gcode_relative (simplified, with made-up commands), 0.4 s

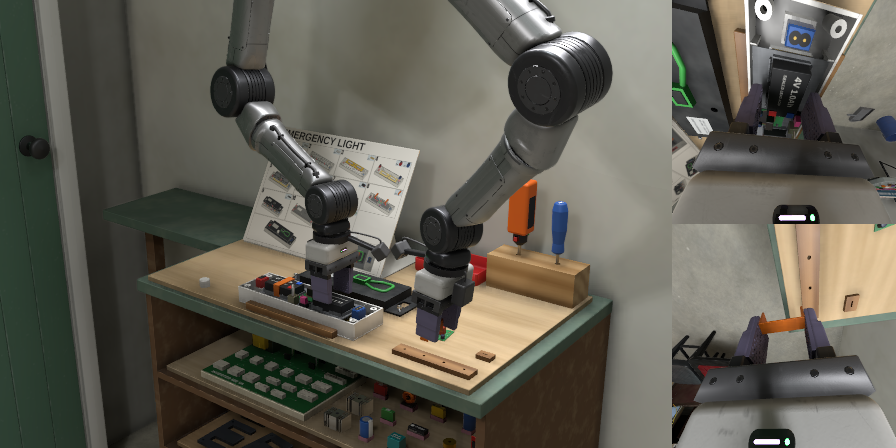R 140 -264 110, -6 11 -99, 87 50 0, 46. L 63 10 75, 0 0 -100, -86 -51 0, 50. Base. Camera -471 -1437 737, 33 89 -33, 93 -36 -1

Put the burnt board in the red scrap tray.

T1 G91 G1 X0.0 Y0.0 Z0.0 A0.0 B0.0 C0.0 S35.7
T2 G91 G1 X-17.7 Y45.3 Z35.1 A-0.2 B0.0 C0.0 S46.0
